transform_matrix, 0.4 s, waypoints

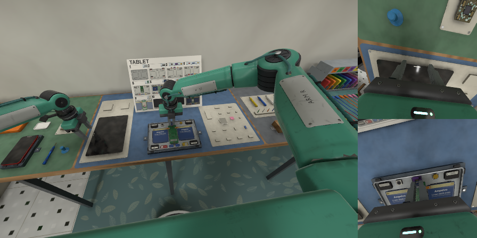R 605 -39 28, 0 0 -100, -1 -100 0, 10. L 599 392 32, 0 -8 -100, 100 -1 0, 60. Base. Camera 132 -10 574, 67 -10 -74, -14 -99 0
right matrix: 1.000 -0.006 -0.002 0.605 -0.006 -1.000 -0.005 -0.039 -0.002 0.005 -1.000 0.028; gripper: 0.010
left matrix: 0.007 1.000 0.001 0.599 0.996 -0.007 -0.084 0.392 -0.084 0.001 -0.996 0.032; gripper: 0.060
base: 0.000 0.000 0.000

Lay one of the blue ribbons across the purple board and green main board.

right matrix: 1.000 -0.006 -0.002 0.606 -0.006 -1.000 -0.005 -0.039 -0.001 0.005 -1.000 0.022; gripper: 0.009
left matrix: 0.007 1.000 0.001 0.599 0.996 -0.007 -0.084 0.392 -0.084 0.001 -0.997 0.032
